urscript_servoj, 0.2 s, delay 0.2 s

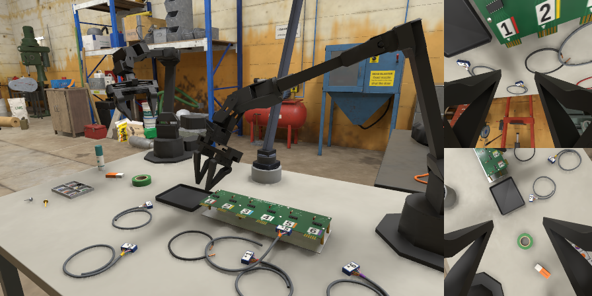R joints 29 -17 112 26 69 127, 307 -238 233, 6 50 -86, 97 -22 -5, 66. L joints 66 19 93 -28 52 67, 327 48 103, 47 -14 -87, 24 97 -2, 44. Camera 727 508 357, -69 -67 -27, -70 72 -3
servoj([0.5086, -0.3000, 1.9489, 0.4497, 1.1968, 2.2098]) # right
rq_move(0) # right
servoj([1.1596, 0.3233, 1.6311, -0.4967, 0.9080, 1.1744]) # left
rq_move(83) # left

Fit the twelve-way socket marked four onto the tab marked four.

servoj([1.2059, 0.5797, 1.2782, -0.5325, 0.9418, 1.0997]) # left
rq_move(85) # left
